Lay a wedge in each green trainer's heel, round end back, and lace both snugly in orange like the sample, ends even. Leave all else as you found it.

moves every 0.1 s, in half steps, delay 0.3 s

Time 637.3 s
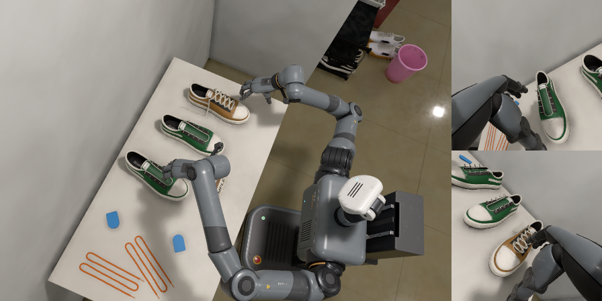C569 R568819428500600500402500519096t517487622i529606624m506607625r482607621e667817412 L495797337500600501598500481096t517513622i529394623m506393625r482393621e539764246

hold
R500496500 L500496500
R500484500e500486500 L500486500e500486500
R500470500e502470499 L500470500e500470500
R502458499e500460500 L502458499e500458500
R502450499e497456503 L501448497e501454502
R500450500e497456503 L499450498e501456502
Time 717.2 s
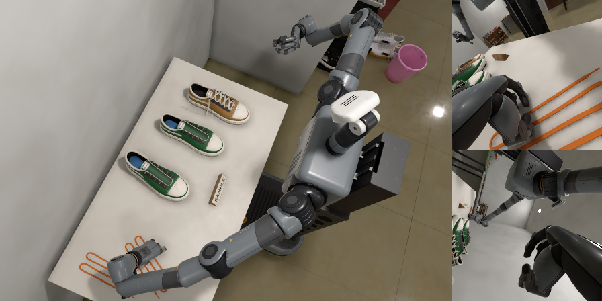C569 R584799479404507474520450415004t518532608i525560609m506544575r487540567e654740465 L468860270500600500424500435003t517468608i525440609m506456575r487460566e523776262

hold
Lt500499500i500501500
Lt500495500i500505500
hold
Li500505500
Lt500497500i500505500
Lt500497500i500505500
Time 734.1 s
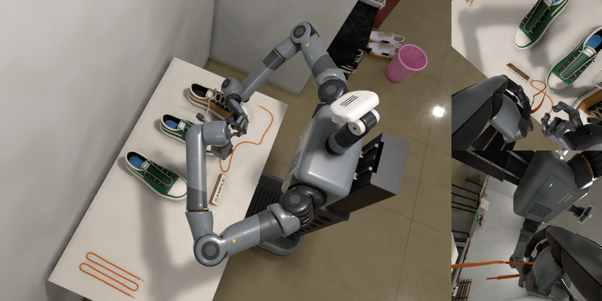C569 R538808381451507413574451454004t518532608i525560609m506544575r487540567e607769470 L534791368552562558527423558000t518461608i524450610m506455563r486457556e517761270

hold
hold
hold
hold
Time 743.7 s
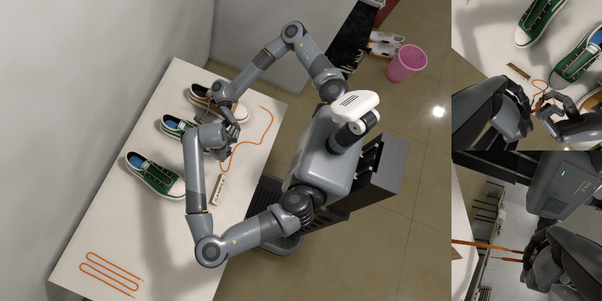C569 R530810371459533415580469449000t518538608i524552609m506544573r487540565e595761466 L534794365557560556524422558000t518461608i524450610m506455563r486457556e518764268

R500520504554482507500m500500497r500500497 L494538490498504490500
R500520504554482507500m500500497r500500497 L494542490496504491500
R499520503554482507500m500500497 L492544490496504491500
R499522503554480507500m500500497r500501497 L492544490496506491500
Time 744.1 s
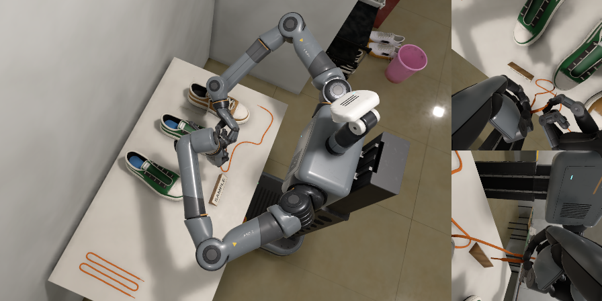C569 R530815373468566433589497454000t518538608i524552609m506544569r487540561e587747462 L532802362564556552520422559000t518461608i524450610m506455563r486457556e519767266

R500522504556480506500m500500497e451432435 L492546490498504490500
R501524504557482508500e451434424 L492546495498504490500
R501524502555482509500m500501498r500501499e455440417 L492548497496504491500
R501528504554482507500e455454412 L493552498496504491500
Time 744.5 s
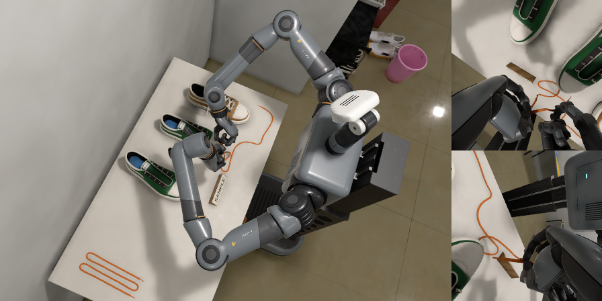C569 R530820375471587461594518471000t518538608i524552609m506544565r487541557e577733451 L531813360570552549516422560000t518461608i524450610m506455563r486457556e520771266

R501536508552484506500r500502499e456468408 L491560505496504491500
R500544511550484506500 L491566510496504491500
R499550513550484506500 L492570514496504491500
R499552515550484506500 L493570516498504490500
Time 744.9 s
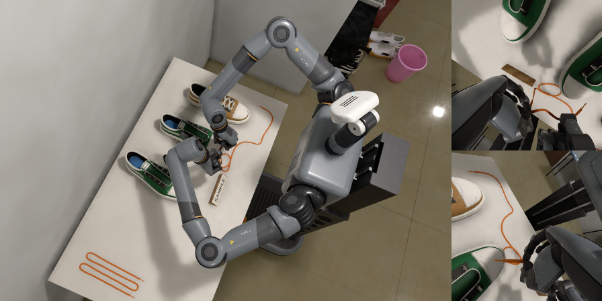C569 R530827377470595489595529490000t518538608i524552609m506545563r487542557e567723433 L529823360575548545512422562000t518461608i524450610m506455563r486457556e520777269

R501554514548484507500 L494570517498504490500
R502540510536486505500 L497554514498504494500
R501518504519494504500 L499524509
hold
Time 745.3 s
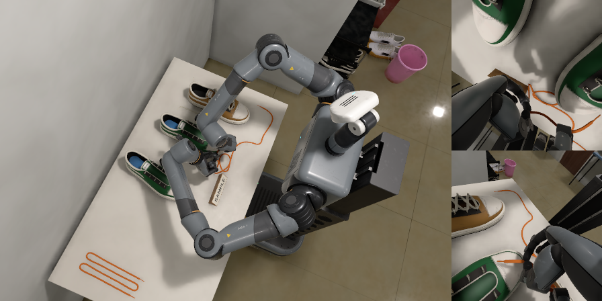C569 R530838381465591520593533513000t518538608i524552609m506545563r486543556e559724410 L528838363580542542508423563000t518461608i524450610m506455563r486457556e520785276

R503500501500500500500 L501498502
hold
hold
hold
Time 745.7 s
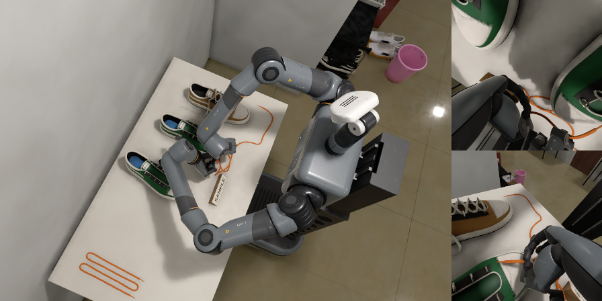C569 R530840382463589527592533519000t518538608i524552609m506545563r486543556e558725405 L528841364581542541508423563000t518461608i524450610m506455563r486457556e520786278

R499498503508488503500e500500494 L498498501
R500496504515474511500e499502492 L497496503
R498494505518470514500e499502492 L497496503
R498492505518472512500e497504493 L497496503
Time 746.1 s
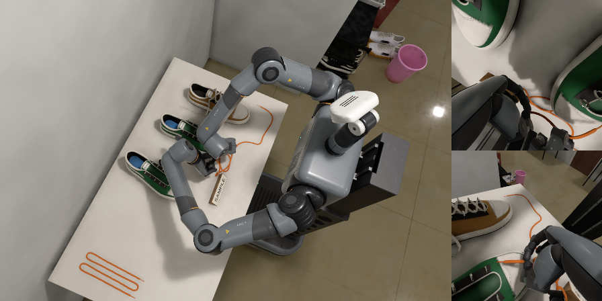C569 R529840382461588527591533523000t518538608i524552609m506545563r486543556e558725404 L527841364581542541508423563000t518461608i524450610m506455563r486457556e519786278

R499496503512482508500e498504494
L498500501
hold
hold
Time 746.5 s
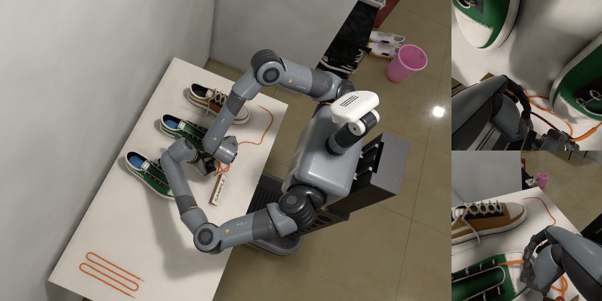C569 R529839383448581528582537544000t518538608i524552609m506545563r486543556e557726403 L526840365581542541508423563000t518461608i524450610m506455563r486457556e519786279

hold
hold
R502494506 L501498502
R504492509 L501496504
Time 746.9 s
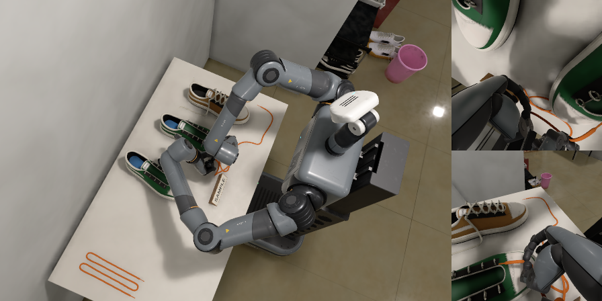C569 R529839383448580529582537544000t518538608i524552609m506545563r486543556e557726403 L526840365581542541508423563000t518461608i524450610m506455563r486457556e519786279

R503494507
hold
hold
hold
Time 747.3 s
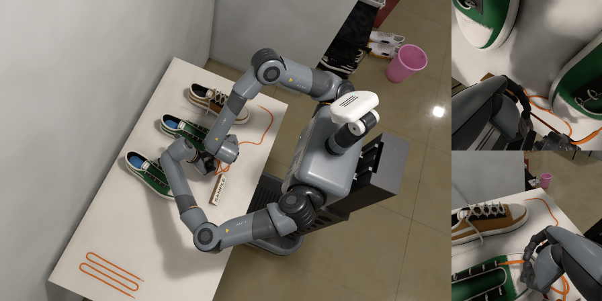C569 R529838384448580529582537544000t517538608i524552609m506545563r486543556e558725404 L527840365581542541508423563000t518461608i524450610m506455563r486457556e519786279

hold
hold
hold
hold
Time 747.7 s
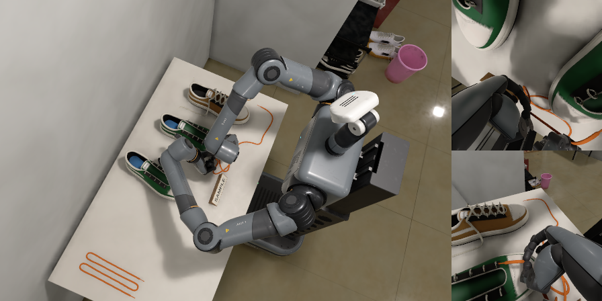C569 R529838384448580529582537544000t517538608i524552609m506545563r486543556e558725404 L527840365581542541508423563000t518461608i524450610m506455563r486457556e519786279

R495502504 L498502501502502495500
R492502507 L495502504505504490500
R491504510 L493504505505504490500
R491504510499502498500 L493504503505504490500
R492504507499506496500 L493504503505506490500
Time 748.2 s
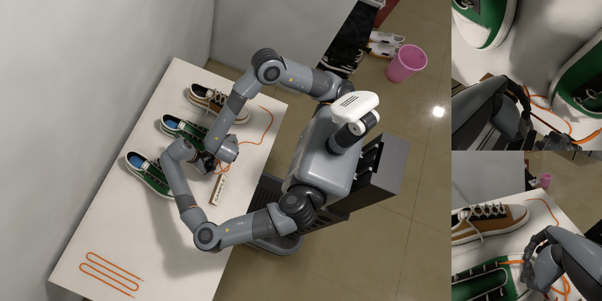C569 R528838385448580529582537544000t517538608i524552609m506545563r486543556e558725404 L526840366583539540506422562000t518461608i524450610m506455563r486457556e519787281

R491506504495512493500t501507497 L493504503505506490500
R492510501490522487500 L493502503506506489500
R490512497488528481500 L493502505506506487500
R490512495488530481500 L493504505505504490500
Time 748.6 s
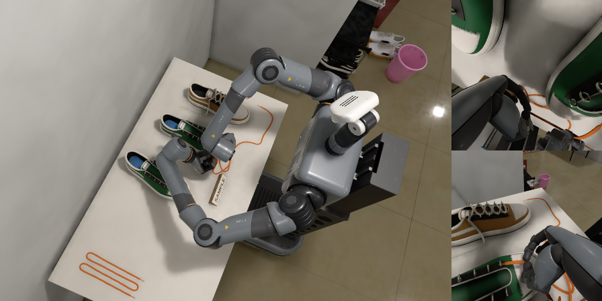C569 R526839386452582530585535539000t517538608i524551609m506545563r486543556e557727406 L525841367587531538503419559000t518461608i524450610m506455563r486457556e519788284

R490514495488532481500 L494504507505504490500
R492514495486532482500 L495502504
R492512497485530484500 L495502504
R492506501480524493500 L493502505
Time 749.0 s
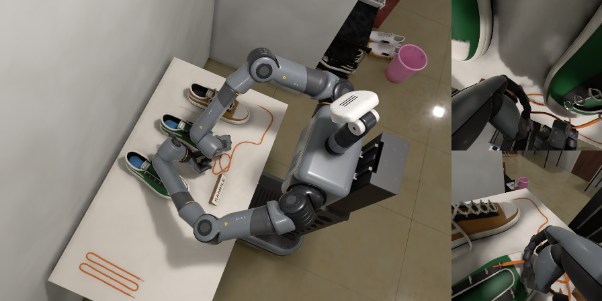C569 R525843385474592531596523513000t517538608i524551609m506545563r486543556e555736412 L523841368591521535497417556000t518461608i524450610m506455563r486457556e519790288

R491500505472520505500 L493502505
R493496509468516510500 L494502507
R494496511468516512500 L496502506
R491496510473516508500 L495502504
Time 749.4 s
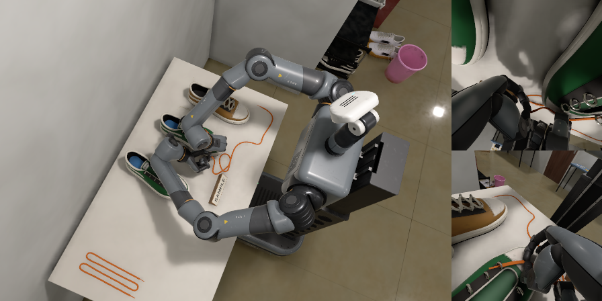C569 R523844385482596521598520494000t517538608i524551609m506545563r486543556e556741421 L522841368591521535497417556000t518461608i524450610m506455563r486457556e519790289

R491496510481518501500 L494502502
R489498511492518490500 L493502503
R488498513501516485500 L495502504
R492500507504510488500 L497502503
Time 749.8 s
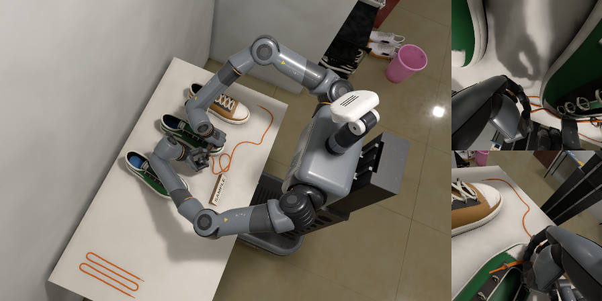C569 R521843387479598504595522475000t517538608i524551609m506545563r486543556e561742433 L520842370591521535497417556000t518461608i524450610m506455563r486457556e519790291

R499500503
hold
L502498499
hold
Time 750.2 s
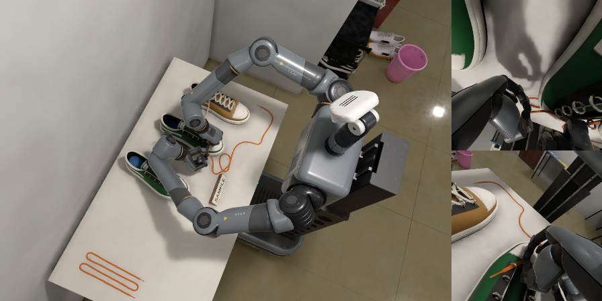C569 R520843389486599506594515470000t517538608i524551609m506545563r486543556e560745432 L520842370591521535497417556000t518461608i524450610m506455563r486457556e519790292

L499502503t500497498i500502497m500501503r500501502
L500506504t500503499i501495498m500502507r500503506
L497504503t500507500i501491500m500501507r500501506
L490498502t500508500i501491500m500500506r500502507
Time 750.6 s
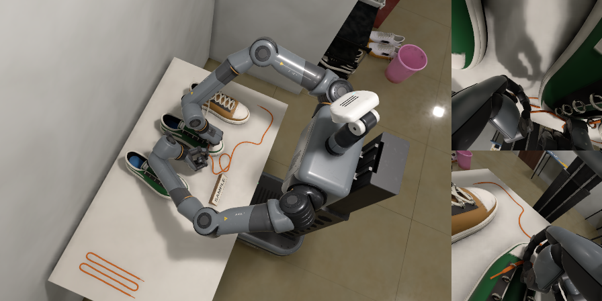C569 R520843389486599506594515470000t517538608i524551609m506545563r486543556e560745432 L520842370591521535497417556000t518461608i524449610m506455564r486457557e519790293

L481492496t500505501m500499506r500500506
L475488490t500502500r500501504
L480490493
Lm500500501
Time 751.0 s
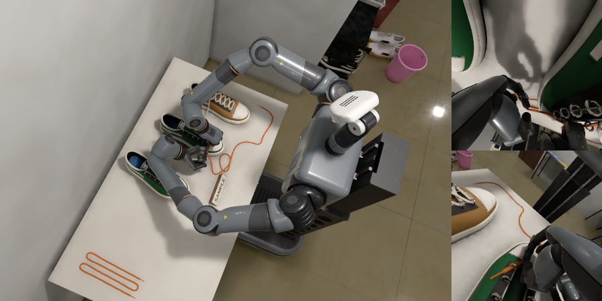C569 R520843389486599506594515470000t517538608i524551609m506545563r486543556e560745432 L518842370591521535497417556003t517467607i525440609m506456572r487460565e518790294

hold
hold
hold
hold
Rt501505497i500496497m500500501r500499501 Lt500495500i500505500
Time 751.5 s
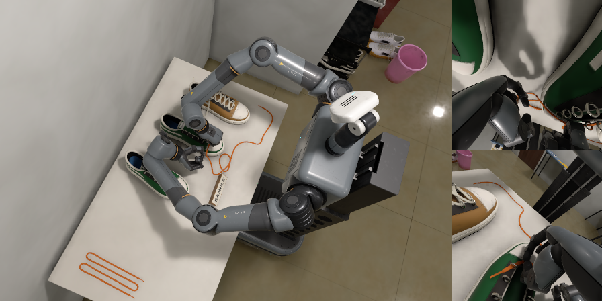C569 R520843389486599506594515470000t517538608i524551609m506545563r486543556e560745432 L515841370591521535497417556004t517468607i525439609m506456575r487460567e518789294

Rt500501498i500501499m500499505r500498504
Rt501496499i501507500m500500506r500499507 Li500505500
Rt501494499i501509500m500498508r500498509 Lt500497500i500505500
Rt501493500i501508500m500499507 Lt500497500i500505500
Rt500496500m500500505r500499504 Lt500497500i500505500
Ri500501500 Lt500497500
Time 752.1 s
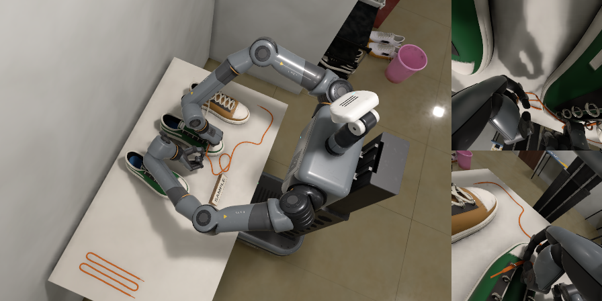C569 R520843389486599506594515470000t517537607i525555609m506544568r487542561e560745432 L515841370591521535497417556000t517463607i525444609m506456575r487460567e518789294

Lt500496500
R499488503498500501500 L502496506505510513500t500498499i500503498m500500499r500500499
R497468508494500502500 L505488513514526535500m500500497r500500497
R496458517486502508500 L506478521520536552500t501498498
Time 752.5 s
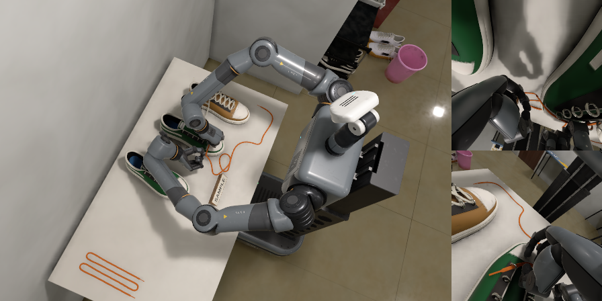C569 R520843389486599506594515470004t518532607i525561609m506544575r487540567e560745432 L515841370591521535497417556000t517461608i524449610m506456575r487460567e518789294

R494466530470502516500 L509476522522540558500m500500497r500500497
R494476539457500521500 L511478522522540558500m500500497r500499498
R493480543453500523500e566510582 L511478522522540558500m500500497r500499498
R491480542453502523500e567520573 L510478520522540556500
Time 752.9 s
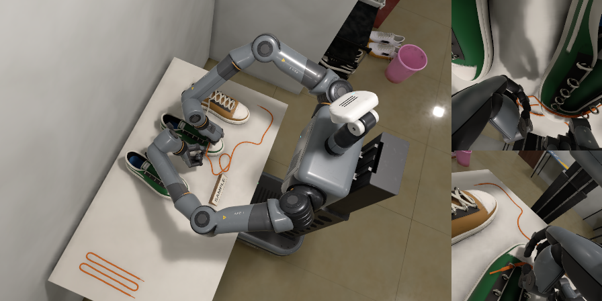C569 R519836392480598495593518468004t518532607i525561609m506544575r487540567e566742441 L516838372586548518538416540000t517460607i524449609m506456572r487460564e515782291

R491480538453502523500 L511478517522538556500r500500499
R494486530464502518500 L511484517522538556500
R498494516482500509500 L511490524522540558500t500498499i500502499
L509498529522540558500
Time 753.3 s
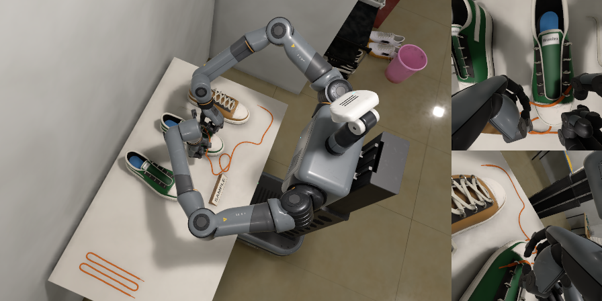C569 R517832399465588466590521461004t518532607i525561609m506544575r487540567e581746458 L517835376566575507574434514000t517460607i524449609m506456569r487459562e513774287

L504508533522538556500t500499499
L505514535522538556500
L506516536521538554500e500510506
L505522530516528541500e502520506
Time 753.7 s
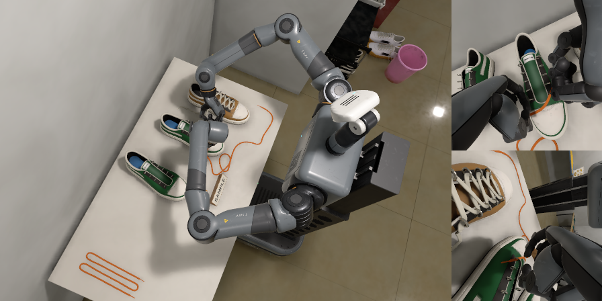C569 R516830402460580456589521459004t518532607i525561609m506544575r487540567e584748460 L518835383525596508594477476000t517460607i524449609m506456569r487459562e513769286

L500532517508514521500
L494532507
L486522503501500502500
L482510505
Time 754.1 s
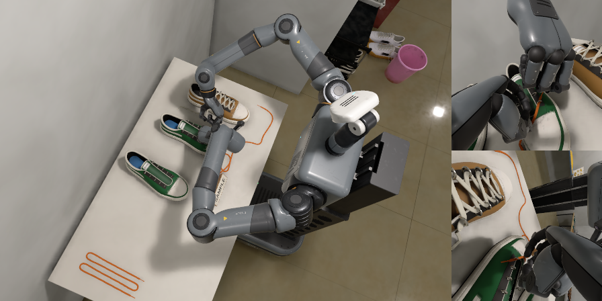C569 R516830402460580456589521459004t518532607i525561609m506544575r487540567e584748460 L518840389499599516589508455000t517461607i524450609m506456569r487459562e513772288

L481502505i500502499
L482498505t501495498i500505497m500500499r500500499
Lm500500497r500499498
L497500499i500504498r500500497
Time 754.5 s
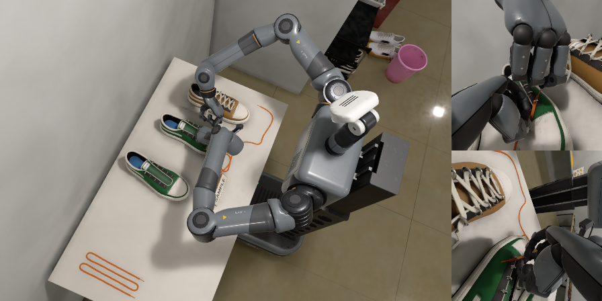C569 R516830402460581456589521459004t518532607i525561609m506544575r487540567e584748460 L515843390498599516589509455000t517461607i524450609m506456569r487459562e513774288

Lt501499499i500501499m500500497r500499498
Lm500500499
Li500500499m500500501r500500501
R500504500 Lm500500502
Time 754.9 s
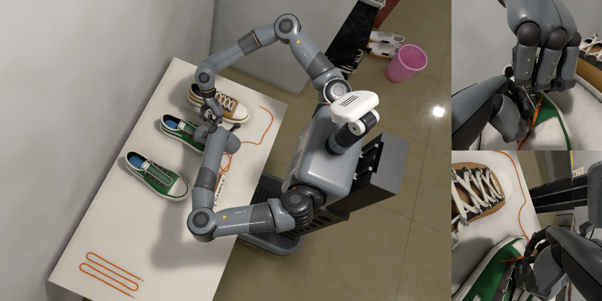C569 R516830402460580456589521459004t518532607i525561609m506544575r487540567e584748460 L514843390498599517589509455000t517461607i524450608m506456566r487458559e513773288

R501520504502494506500 Lm500500502r500501502
R503540507504488509500 Lt500499500
R505546507504486509500 Lm500500501r500500501
R501544504503488507500
R497534497
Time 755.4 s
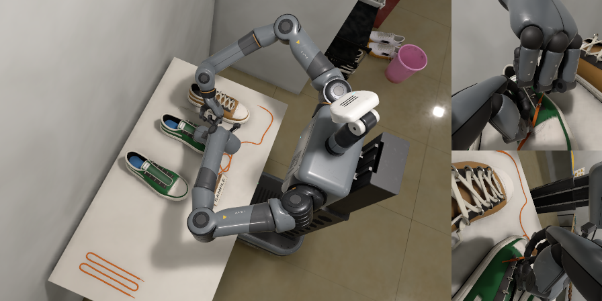C569 R516833402460580456589524462004t518532607i525561609m506544575r487540567e584750460 L514843390498599516589509455000t517461607i524449608m506456568r487459560e513773288

R492524490503498501500 Li500502500
R491518488
R493514492
R496508495 Lt501498499
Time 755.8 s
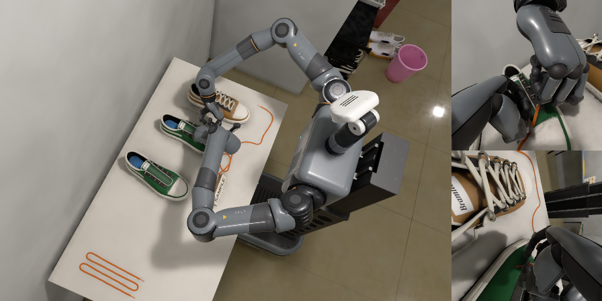C569 R516842402459579454591528468004t518532607i525561609m506544575r487540567e581754459 L514843390498599516589509455000t517461607i524449608m506456568r487459561e513773288

hold
hold
R500500500
R499502498
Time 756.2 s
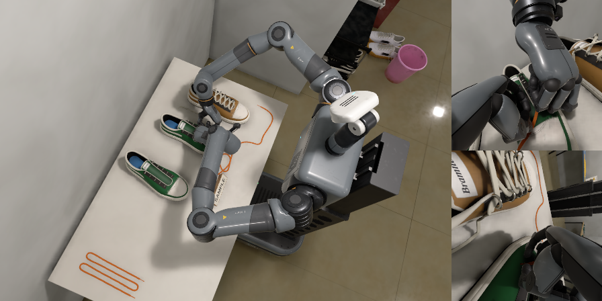C569 R514844401459579455591528469004t518532607i525561609m506544575r487540567e580755458 L514843390498599516589509455000t517461607i524450609m506456568r487459561e513773288

hold
hold
hold
R502500499t500506500i500495500
R504502499
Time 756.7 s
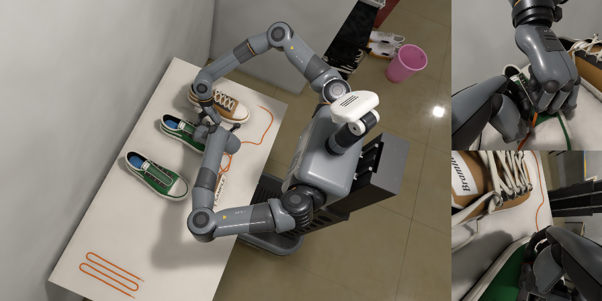C569 R514845401459579455591528469004t518532607i525561609m506544575r487540567e580756457 L514843390498599516589509455000t517461607i524450609m506456568r487459561e513773288

R504502499
Rt500503500i500495500
Ri500496500
Rt500503500i500495500
Rt500503500i500496500
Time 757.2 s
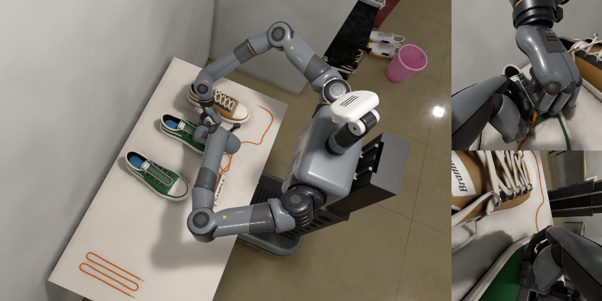C569 R515845400459579455591529469000t518537607i525555609m506544575r487540567e580756458 L514843390498599516589509455000t517461607i524450609m506456568r487459561e513773288

Rt500504500i500496499
R500498500t500504500i500495499
R504490505t500505500
R507482508t500501499i500498499
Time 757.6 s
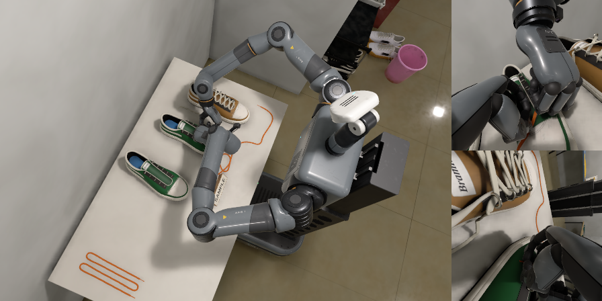C569 R515845400459579455591528469000t518539608i524551609m506544575r487540567e580756458 L514843390498599516589509455000t517461607i524450609m506456568r487459561e513773288

R507486506t501504497i500496496m500500499r500500499
Rt501506496i500494495m500500497r500500497
hold
Rm500500497r500500497
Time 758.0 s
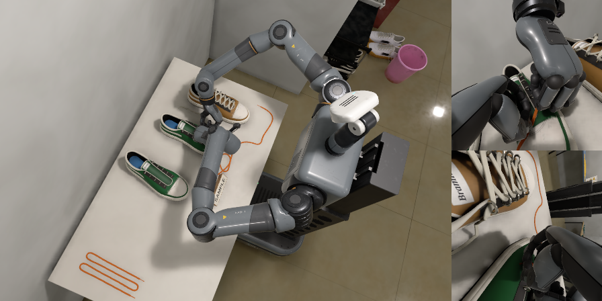C569 R516842402459579455591529469000t517540608i524550610m506544574r487540567e582754459 L514843390498599516589509455000t517461607i524450609m506456568r487459561e513773288

Rm500500497r500500497
Rm500500497r500500497
Rm500500497r500500497 L502496499
Rm500500497r500500497 L503482497502498499500
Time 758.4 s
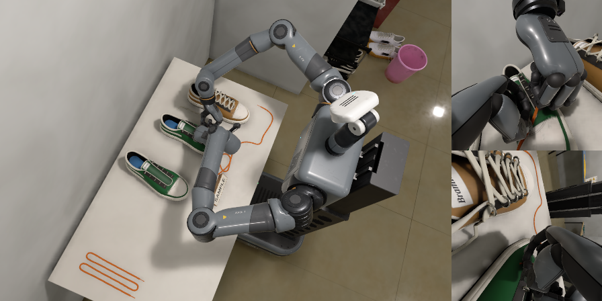C569 R516842402459579455591529469000t517540608i524551609m506544571r487540563e582754459 L513843390498599516589509455000t517461607i524450609m506456568r487459561e513773288

R500498500499498503500m500500497 L505468492503496497500
R502490506499492509500m500500497r500501497 L510466487510490492500
R503482514501486519500m500500497 L518472486516480487500
R501480514501476530500 L524480484522474485500i500501499
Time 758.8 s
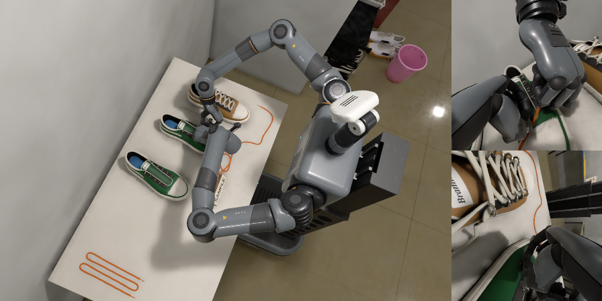C569 R516842402459579454591529469000t517540608i524551609m506544567r487540559e582754459 L514839389499598517590509457000t517461607i524450609m506456568r487459561e513772287

R498482516501468540500m500501498r500501499e531482518 L528484485525470482500
R495484515500464545500r500502499 L528486485526468479500
R492482514501464547500 L527488485525470482500
R491480510501464547500 L516494492515482490500
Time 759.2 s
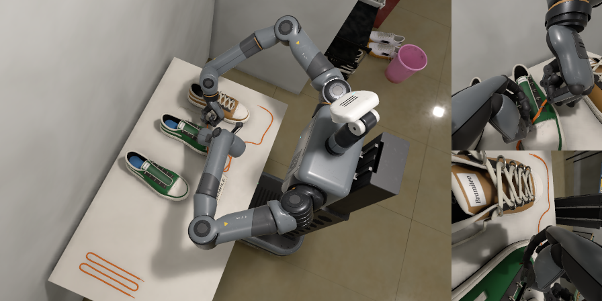C569 R516838405450568445585552488000t517540608i524551609m506545564r487542557e587751462 L520834386507593535597502478000t517461607i524450609m506456568r487459561e515773281

R490476508501464547500 L506498498505494496500
R489476504501464547500
R488476502501462547500 L500500500500500500500
R489476498500462545500
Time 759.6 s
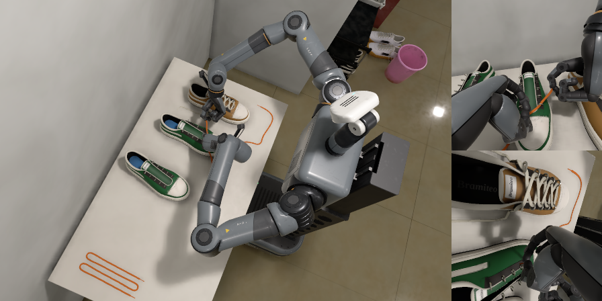C569 R514833406447552433565575507000t517540608i524551609m506545563r486543556e596750467 L523833385508589545599496489000t517461607i524450609m506456568r487459561e517776277

R487476494500464545500
R486474492501464547500
R486476491501464547500
R486476491499464548500
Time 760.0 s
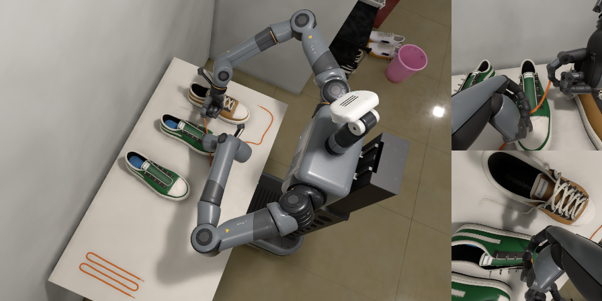C569 R511827406452535419532592522000t517540608i524551609m506545563r486543556e602753469 L523833385508589545599496489000t517461607i524450609m506456568r487459561e517776277

R486478486499464548500
R485478484501462547500
R485478482501462547500e506534500
R484480481499464548500e501538497
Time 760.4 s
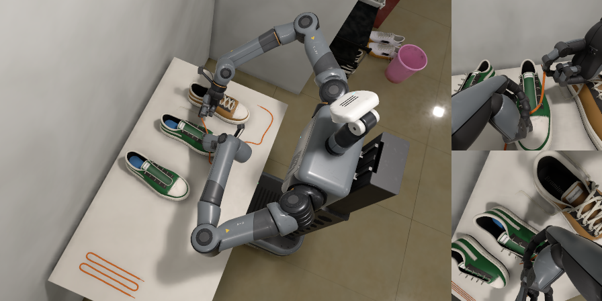C569 R509821403466522408491596526000t517540608i524551609m506545563r486543556e606759471 L523833385508589545599496489000t517461607i524450609m506456568r487459561e517776277

R485482482500466545500
R491490488500478528500
hold
R500500500
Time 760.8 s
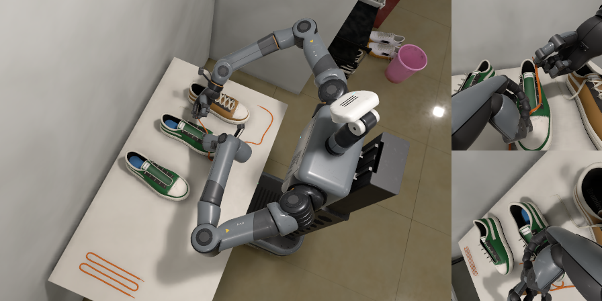C569 R506817399487515402453586519000t517540608i524551609m506545563r486543556e606767470 L523833385508589545599496489000t517461607i524450609m506456568r487459561e516777277

R500498500
hold
hold
L494496502513484490500t501499500i500500499m500500501r500500501
L489494504526468479500t500503500i500496500m500500503r500501503
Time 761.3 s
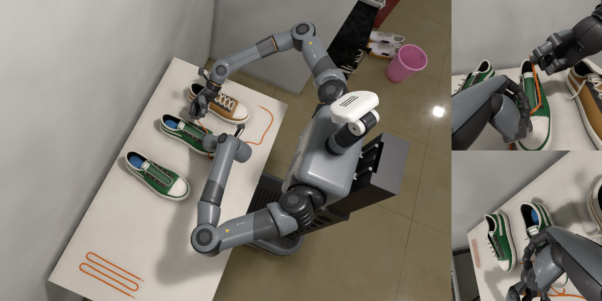C569 R505816398489514402449584517000t517540608i524551609m506545563r486543556e606768470 L523833385508589545599496489000t517461607i524450609m506456568r487459561e516776277

L486492503531460475500t500506501i501491501m500500505r500501505
L486492503534460476500t500507501i501491501m500500505r500501505
L488492502534462476500m500500504r500500503
L489492504532462477500
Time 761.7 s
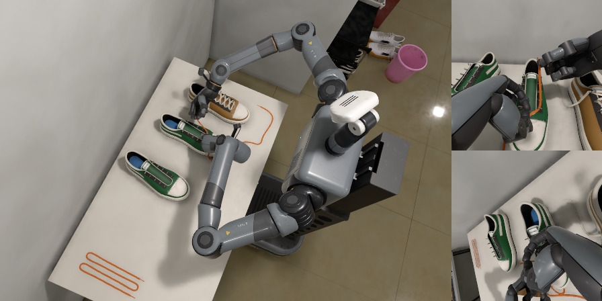C569 R505816398489514402449584517000t517540608i524551609m506545563r486543556e606768470 L521831386509580560599484507000t517463607i525446609m506456571r487460564e519780274

L489492504532462477500
L490494506534460476500
L490494506534460476500
L490492506532462477500
